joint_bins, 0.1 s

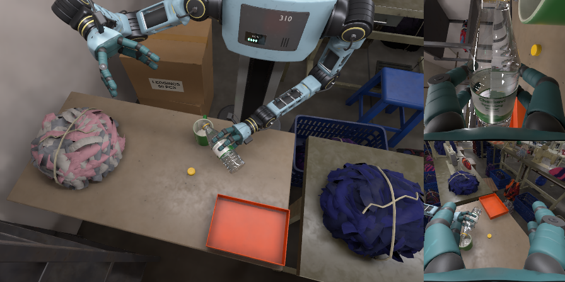R joints 9 62 34 112 -60 85 -128, 426 -314 450, 47 80 -37, 88 -47 10, 112, tips 19 -66 131, 19 66 131, -19 66 131, -19 -66 131. L joints -12 7 -41 104 -6 0 5, 428 -99 120, 75 -66 0, -3 -3 -100, 47, tips 19 32 130, 19 -32 131, -19 -32 131, -19 32 131. Torso joints 692. Camera 786 -20 914, -43 -12 -90, -23 97 -2

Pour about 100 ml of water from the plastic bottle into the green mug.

128 128 128 128 128 128 128 255 128 128 128 128 128 128 128 128 128 128 128 128 128 128 128 128 128 128 128 75 128 128 128 128 128 128 128 128 128 128 128 128 128
